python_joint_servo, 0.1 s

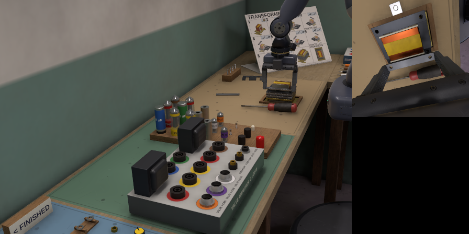R joints -4 30 120 0 29 94, 357 24 869, 0 0 -100, -100 -1 0, 95. Torso joints 516. Base. Camera 28 1426 1329, 45 -81 -37, -89 -46 -7
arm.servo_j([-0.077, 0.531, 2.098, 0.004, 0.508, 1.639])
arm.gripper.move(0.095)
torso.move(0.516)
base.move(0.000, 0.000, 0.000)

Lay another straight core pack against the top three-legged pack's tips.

arm.servo_j([-0.074, 0.536, 2.099, 0.004, 0.502, 1.636])
arm.gripper.move(0.086)
